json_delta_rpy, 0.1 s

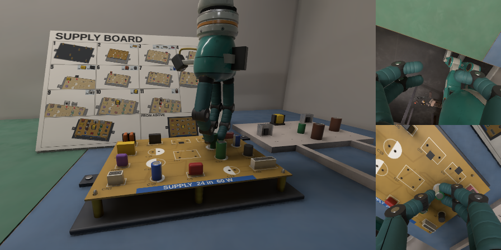R 453 -114 60, 1 1 -100, 72 -69 0, 6, tips 0 -13 145, 12 9 147, -12 11 147. L 272 326 202, 0 1 -100, 28 -96 -1, 43, tips 0 31 130, 12 -29 130, -12 -29 131. Base. Head -11 15. Camera 186 -18 149, 95 -19 -26, -19 -98 0

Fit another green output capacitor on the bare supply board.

{"right": {"grip": 0.00, "thumb": {"thumb_x": 0.0, "thumb_y": -2.4, "thumb_z": 1.0}, "index": {"index_x": 0.0, "index_y": 1.5, "index_z": 0.7}, "middle": {"middle_x": 0.0, "middle_y": 2.4, "middle_z": 1.0}}}
